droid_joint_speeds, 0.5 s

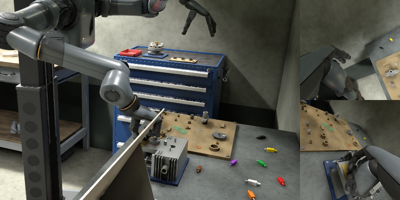R joints -27 83 7 104 107 -39 -40, 446 -487 77, 3 5 -100, 86 50 5, 0, tips 17 34 107, 25 57 109, 6 44 71, -13 40 62. L joints 80 39 -57 104 55 -95 74, 605 -12 363, 0 0 -100, -100 0 0, 96, tips 17 13 122, 29 -106 123, 6 -107 125, -18 -107 121. Torso joints 745. Base. Camera 524 -1417 522, -7 95 -32, 99 9 4

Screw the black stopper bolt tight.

[0.78, -0.28, -0.29, -0.57, 0.24, -1.14, -1.24, 0.99, 0.001, 0.002, 0.000, 0.000, 0.001, 0.000, 0.000, 0.000, 0.006, 0.000, 0.000, 0.006, 0.00, 0.00, 0.00, 0.00, 0.00, 0.00, 0.00, 0.00, 0.000, 0.000, 0.000, 0.000, 0.000, 0.000, 0.000, 0.000, 0.000, 0.000, 0.000, 0.000, 0.000, 0.000, 0.000, 0.000]
